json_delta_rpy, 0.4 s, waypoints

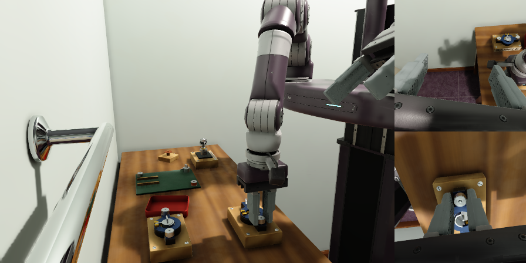R 409 130 61, -1 -1 -100, 99 -15 0, 23. L 390 311 350, 76 -13 -63, -35 -91 -22, 94. Base. Camera 764 601 401, -39 -89 -25, -91 41 -2

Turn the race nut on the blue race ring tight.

{"right": {"position": {"x": 0.0, "y": 0.4, "z": 0.1}, "rotation": {"roll": 0.0, "pitch": 0.1, "yaw": 56.9}}, "left": {"position": {"x": 0.1, "y": 0.0, "z": 0.0}, "rotation": {"roll": 0.1, "pitch": -0.1, "yaw": 0.0}}, "base": {"forward": -0.2, "left": 0.0, "turn_left": 0.0}}
